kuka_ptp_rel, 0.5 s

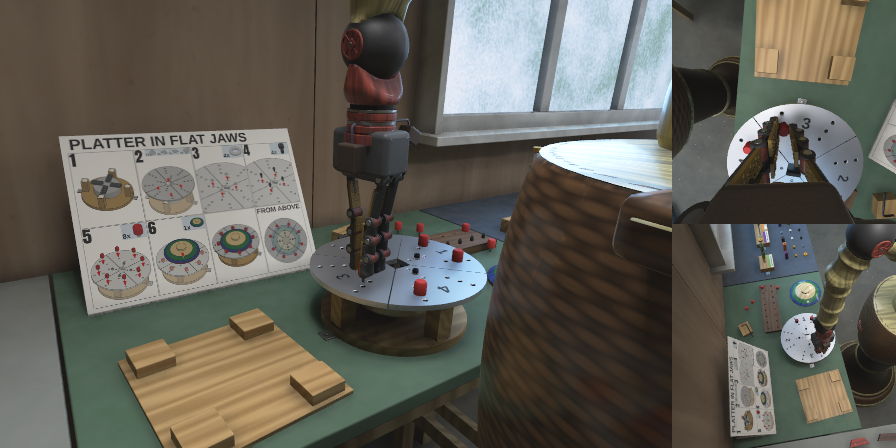R joints -16 34 14 128 0 4 -95, 408 108 956, -1 0 -100, 94 34 -1, 16. Torso joints 412. Camera -98 412 1202, 85 -43 -32, -44 -90 3

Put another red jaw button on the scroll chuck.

PTP_REL {A1 -0.17, A2 1.85, A3 0.78, A4 -1.19, A5 -0.14, A6 -1.42, A7 0.31}
GRIP(13.6)
